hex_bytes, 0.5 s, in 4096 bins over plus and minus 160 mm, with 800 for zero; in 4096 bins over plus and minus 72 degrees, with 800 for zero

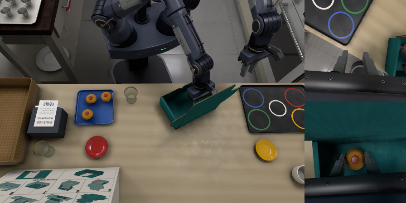R 260 847 364, 19 91 -36, -88 0 -48, 40. L 436 722 470, 12 97 -23, -89 0 -45, 34. Base. Camera 875, 4 91 41, 100 -5 0

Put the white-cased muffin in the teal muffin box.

80380F7F980080080075C800800800800800800B1F800800800
